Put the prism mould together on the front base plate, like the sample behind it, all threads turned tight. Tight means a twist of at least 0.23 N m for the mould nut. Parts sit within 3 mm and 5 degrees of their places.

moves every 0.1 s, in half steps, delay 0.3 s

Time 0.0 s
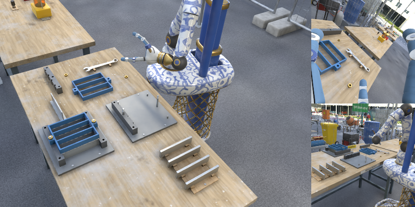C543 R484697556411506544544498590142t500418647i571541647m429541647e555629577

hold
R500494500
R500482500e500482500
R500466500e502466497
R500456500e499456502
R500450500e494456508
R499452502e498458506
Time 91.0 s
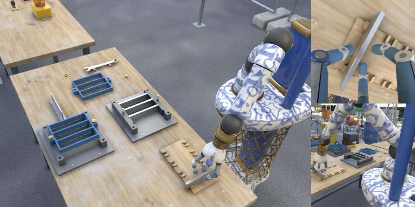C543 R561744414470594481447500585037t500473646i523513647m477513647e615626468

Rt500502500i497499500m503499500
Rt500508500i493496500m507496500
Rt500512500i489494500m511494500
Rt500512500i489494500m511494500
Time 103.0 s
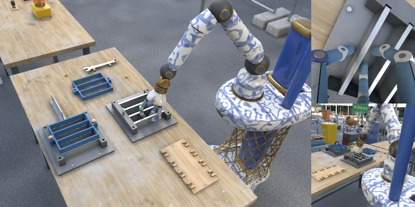C543 R507747493470594481446499584034t500473646i521513646m479513646e574624520

R500420500
R500424500501500498500
R500442500
R500460500
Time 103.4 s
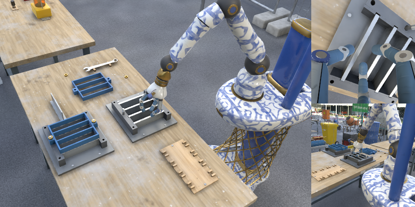C543 R507734493470594481446499584036t500474647i523513647m478513647e582618520

R500480500
hold
hold
hold
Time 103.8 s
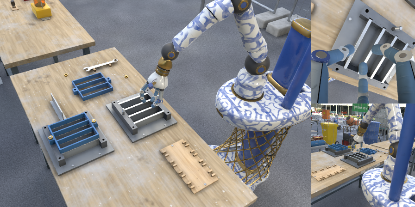C543 R508721493470594482446499584036t500474647i523513647m478513647e589613520

hold
Ri501500500
Rt500492502i507504502m493504502
Rt500474505i523513505m477513505
Rt500455503i537522503m462522503
Rt500457498i540523497m460523498
Rm472516495
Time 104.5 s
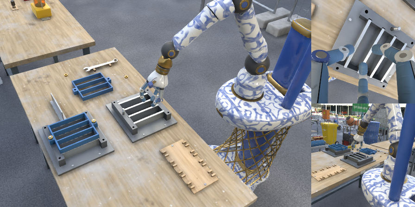C543 R508720493470594482446499584039t500472647i524514647m476514647e590613520

Rt500485495
Ri506503498
hold
Rt500499500
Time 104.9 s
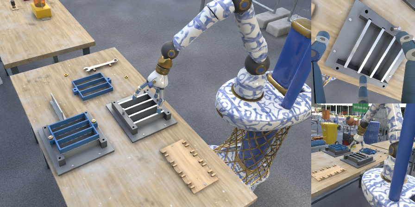C543 R508720493470594482446499584135t500424649i565538649m435538649e590613520

hold
B502496500
Rt500501500 B505489500
B508481500
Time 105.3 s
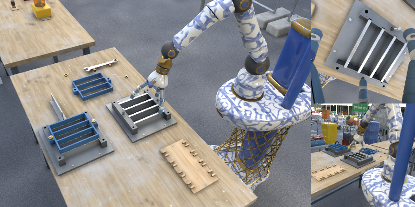C543 R508720493470594482446499584142t500417646i571541647m430541647e590613520

B511474500
B514467500
B517461500
B520455500
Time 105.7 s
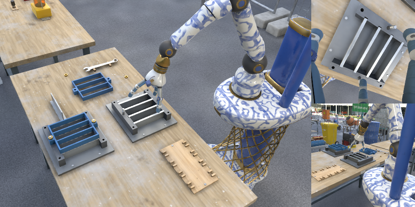C543 R504720496470594482446499584142t500418647i571541647m430541647e586613524

B522450501
B524445501
B526442500
B527439500
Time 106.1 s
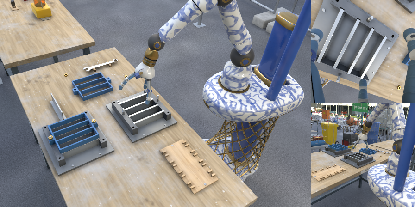C543 R491720510470594482446499584142t500418646i571541647m430541647e574613537

R497500500 B527438500
B528436500
B528437501
B528437501
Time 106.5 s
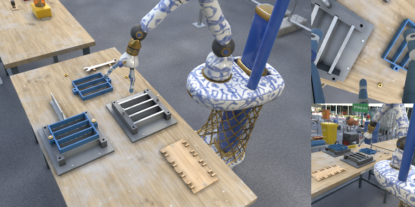C543 R472720529471594482446499584142t500418646i571541647m430541647e554613556

B526440500
B525443500
B524446500
B521451500
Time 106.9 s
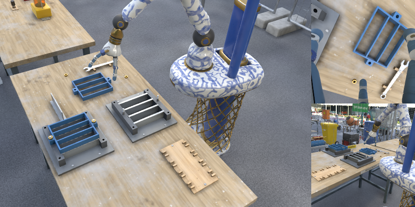C543 R450720551471594482445499584142t500418646i571541647m430541647e532613578

B519456500
B517462501
B514469501
B511475500
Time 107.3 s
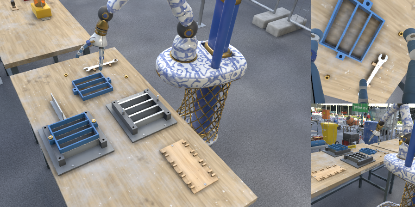C543 R432720570471594482445499584142t500418646i571541647m430541647e514613597

B508482500
B504490500
hold
hold
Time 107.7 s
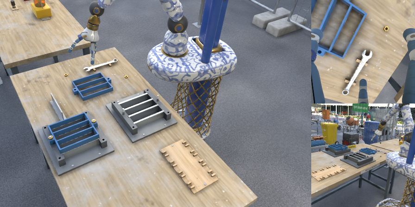C543 R421720581471594482445499584142t500418646i571541647m430541647e503613608

hold
hold
hold
hold
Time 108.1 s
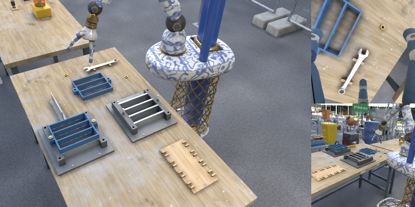C543 R419720583471594482445499584142t500418646i571541647m430541647e501613610

R503502495504486501500t500505500i496498500m503498500
R504506491510470503500t500511500i491495500m508495500
R506510485515458506500t500512500i490495500m510495500
R507512480518446506500t500510500i491495500m509495500
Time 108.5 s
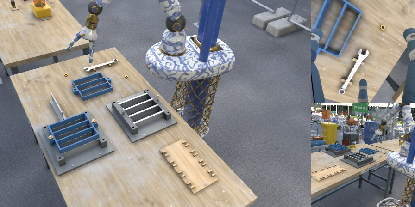C543 R419720583471594482445499584142t500418646i571541647m430541647e501613610

R509512480518442506500t500507500i491495499m509495499
R509514480518440506500t500505500i491495500m509495500
R509514480518440506500t500505500i491495500m508495500
R509512480518440506500t500506500i496497500m504498500
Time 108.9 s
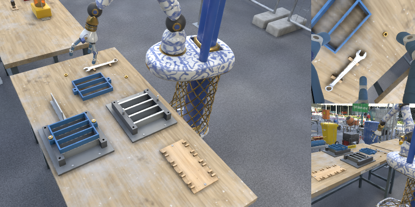C543 R420722580473595484422489562123t500431647i560535647m440535647e499614610

R509514480517440504500t500507500i497498500m503498500
R509514480518438503500t500504501i490494500m510494500
R508514479516440502500t500497500i499499500m501499500
R511516478515440503500t500501500
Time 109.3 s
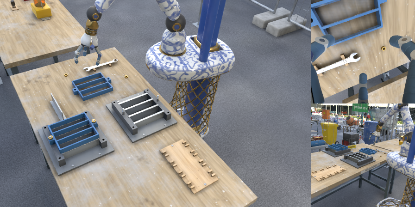C543 R422725575476596486404479519103t500438647i551529647m449529647e497615609

R508514479515438503500
R508514479513438502500
R509516480512440501500
R509516480512440501500
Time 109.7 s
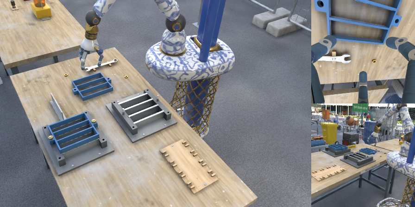C543 R424729570481597489407478470097t500440647i547527647m453527647e493618608

R511516478513438499500
R511518478513438499500e475520504
R509518480511438498500
R507516480510438497500
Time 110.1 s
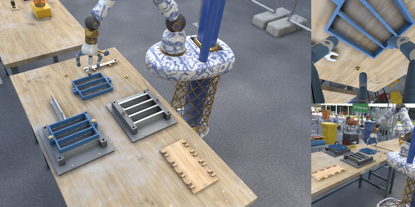C543 R426732566485598491432483429097t500443647i549528647m451528647e489621608

R508516479510438497500
R509518480510438497500
R509518480508438496500
R508518479506438495500
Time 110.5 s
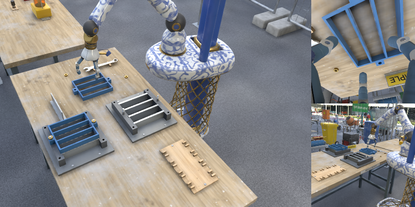C543 R429736561490599494473492404097t500443647i549528647m451528647e483626609

R509518480506440495500
R508516481503444495500
R506512485503456495500
R504508491502472497500
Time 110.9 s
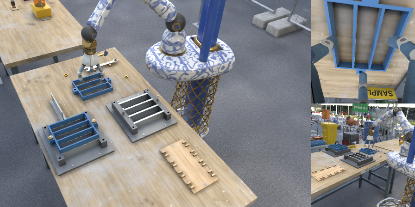C543 R431741556496600498521498402097t500443647i549528647m451528647e478632608

R503504495501486498500
hold
R500500500
hold
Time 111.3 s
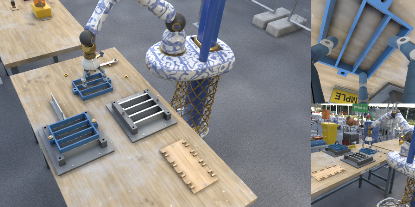C543 R432744553500600500552500415097t500443647i549528647m451528647e474636607

R500502500
R498518499
R495536497
R497542498
R498536499
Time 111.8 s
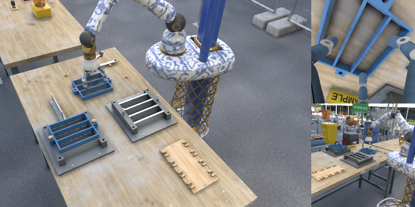C543 R432744553500600500554500416097t500443647i549528647m451528647e474637607

R502522501
hold
hold
Rt500503500i498499500m502499500
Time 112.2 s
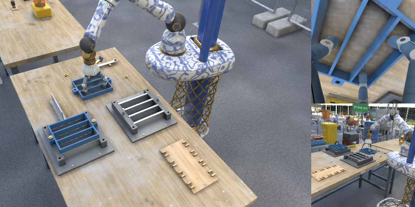C543 R432752553500600500554500416097t500443647i549528647m451528647e471641605

Rt500508500i493496500m507496500
Rt500511500i490495500m510494500
Rt500509499i490494498m510494498
Rt500505498i490494493m510494493
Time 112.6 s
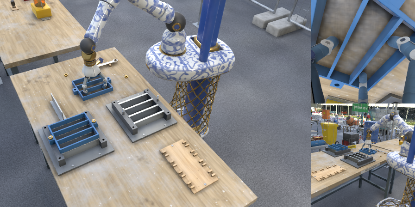C543 R432753553500600500553500416095t500444647i548527647m452528647e471642605

Rt500500499i495497496m505497496
Rt500512498i488493499m511493499
Rt500525495i478486497m522486497
Rt500534490i469480489m531480489
